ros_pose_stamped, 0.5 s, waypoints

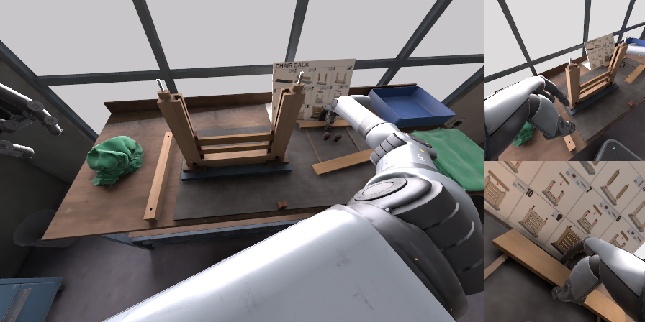R 548 -709 35, 2 -1 -100, 94 -35 2, 49, tips 17 14 124, 27 80 125, 6 79 125, -13 40 67. L 411 201 442, -30 -36 -88, -87 48 10, 18, tips 17 -22 124, 26 -71 125, 6 -44 75, -13 -40 67. Base. Head -24 55. Camera 116 -29 632, 52 -23 -82, -41 -91 0
right_pose: {position: {x: 0.5477, y: -0.7090, z: 0.0350}, orientation: {x: 0.821, y: 0.570, z: 0.004, w: 0.011}}
right_gripper: {position: 0.0493}
right_thumb: {thumb_x: 0.0166, thumb_y: 0.0137, thumb_z: 0.1237}
right_index: {index_x: 0.0265, index_y: 0.0797, index_z: 0.1250}
right_middle: {middle_x: 0.0056, middle_y: 0.0792, middle_z: 0.1246}
right_ring: {ring_x: -0.0131, ring_y: 0.0403, ring_z: 0.0671}
left_pose: {position: {x: 0.4113, y: 0.2008, z: 0.4421}, orientation: {x: 0.501, y: -0.830, z: 0.079, w: 0.231}}
left_gripper: {position: 0.0183}
left_thumb: {thumb_x: 0.0167, thumb_y: -0.0224, thumb_z: 0.1239}
left_index: {index_x: 0.0257, index_y: -0.0706, index_z: 0.1252}
left_middle: {middle_x: 0.0056, middle_y: -0.0438, middle_z: 0.0748}
left_ring: {ring_x: -0.0131, ring_y: -0.0402, ring_z: 0.0666}
base: {forward: 0.0000, left: 0.0000, turn_left: 0.000}
head: {pan: -0.418, tilt: 0.960}

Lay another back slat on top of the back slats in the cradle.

right_pose: {position: {x: 0.5478, y: -0.7089, z: 0.0351}, orientation: {x: 0.821, y: 0.570, z: 0.005, w: 0.011}}
right_gripper: {position: 0.0390}
right_thumb: {thumb_x: 0.0171, thumb_y: 0.0196, thumb_z: 0.1233}
right_index: {index_x: 0.0252, index_y: 0.0704, index_z: 0.1250}
right_middle: {middle_x: 0.0056, middle_y: 0.0735, middle_z: 0.1242}
right_ring: {ring_x: -0.0131, ring_y: 0.0403, ring_z: 0.0672}
left_pose: {position: {x: 0.4112, y: 0.2008, z: 0.4421}, orientation: {x: 0.501, y: -0.830, z: 0.079, w: 0.231}}
left_gripper: {position: 0.0188}
left_thumb: {thumb_x: 0.0169, thumb_y: -0.0220, thumb_z: 0.1239}
left_index: {index_x: 0.0259, index_y: -0.0706, index_z: 0.1252}
left_middle: {middle_x: 0.0056, middle_y: -0.0438, middle_z: 0.0749}
left_ring: {ring_x: -0.0132, ring_y: -0.0402, ring_z: 0.0665}
